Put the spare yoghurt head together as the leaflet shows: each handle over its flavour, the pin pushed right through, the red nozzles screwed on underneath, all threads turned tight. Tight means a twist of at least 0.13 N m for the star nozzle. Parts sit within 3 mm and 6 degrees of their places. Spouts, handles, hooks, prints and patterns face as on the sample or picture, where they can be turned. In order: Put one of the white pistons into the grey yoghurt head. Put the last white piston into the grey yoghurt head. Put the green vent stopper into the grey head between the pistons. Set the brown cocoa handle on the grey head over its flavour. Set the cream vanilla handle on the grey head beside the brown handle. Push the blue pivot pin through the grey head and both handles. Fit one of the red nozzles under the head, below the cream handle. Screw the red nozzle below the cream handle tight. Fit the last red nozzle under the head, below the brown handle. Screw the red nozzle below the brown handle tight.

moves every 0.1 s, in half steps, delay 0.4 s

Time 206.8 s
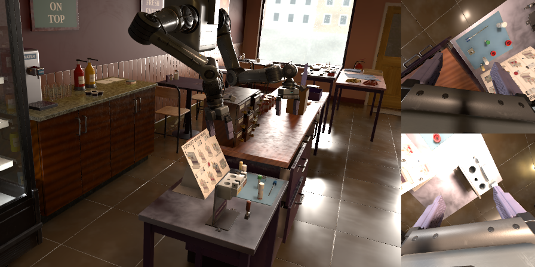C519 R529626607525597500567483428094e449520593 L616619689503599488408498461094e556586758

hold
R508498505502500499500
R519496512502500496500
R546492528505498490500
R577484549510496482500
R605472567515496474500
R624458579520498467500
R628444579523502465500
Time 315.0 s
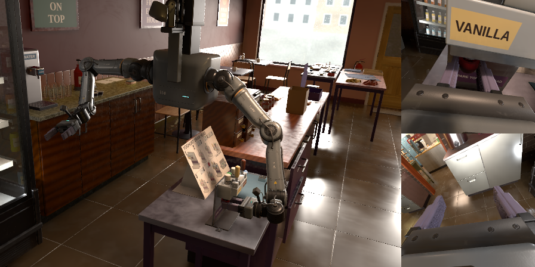C519 R338652648469524408409522536094e347588769 L536691589409507540540500591036e586624628

L500488500497496502500
L500488500498490504500
L500488500499478506500
L502492499498466504500
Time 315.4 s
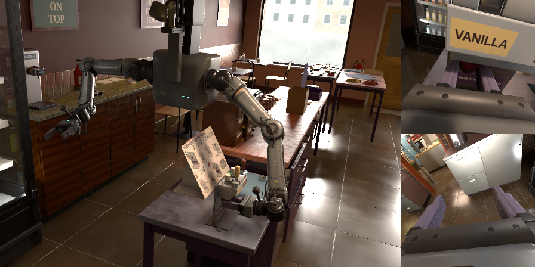C519 R337652648469524408409522536094e347587769 L536690589409508540540498592036e588623628

L500496500499460503500
L500496500499458503500
L500494500498458501500
L502494499499462503500
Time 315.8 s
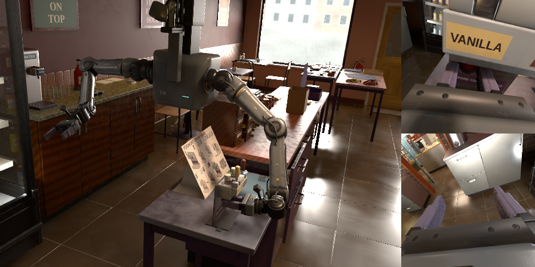C519 R338652648469524408409522536094e347587769 L536690588403508523523500597036e594620633

L500494500499474503500
L501496502498486501500
L501500502
L501504502
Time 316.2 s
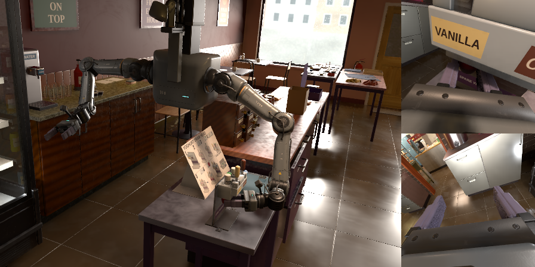C519 R338652648469524408409522536094e347588769 L535690588401508490490500600036e602616641

L501506502
hold
hold
L501504502
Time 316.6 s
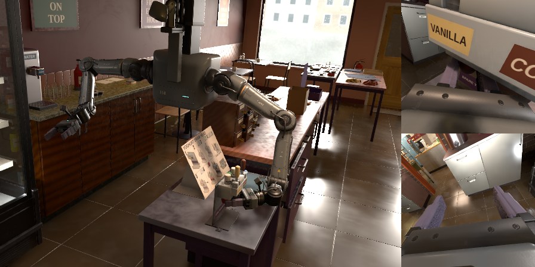C519 R338652648469524408409522536094e347588769 L535690587402508484484500599036e603615642

L501500502500498500510
L501500502500500500506
hold
hold
hold
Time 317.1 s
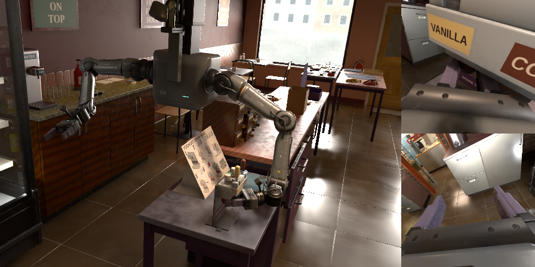C519 R338652648469524408409522536094e347588769 L535690587402507484484500599036e603615643

L500500500500504500500
L500500500500512500500
L500500500500524500500
L501500502500536500500
